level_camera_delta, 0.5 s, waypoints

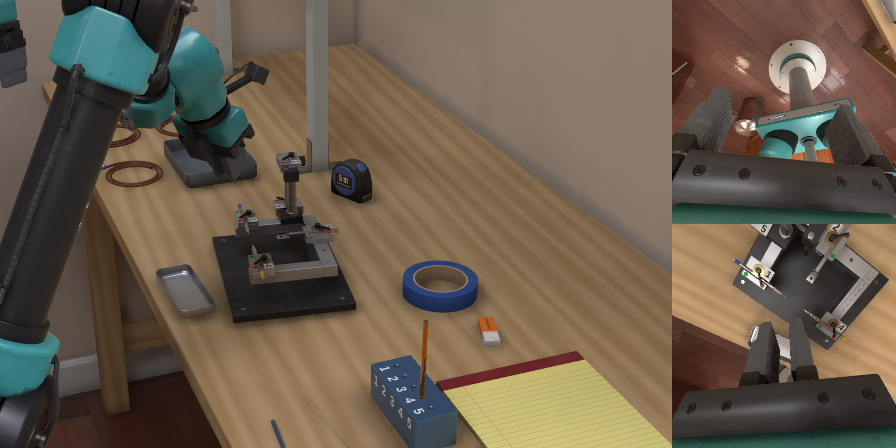R -150 653 1473, 24 90 36, 83 -1 -55, 14. L -478 510 1474, 0 100 0, 82 0 -58, 94. Camera 1712, 0 45 89, 100 0 0

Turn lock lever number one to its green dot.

R496560555517498490500
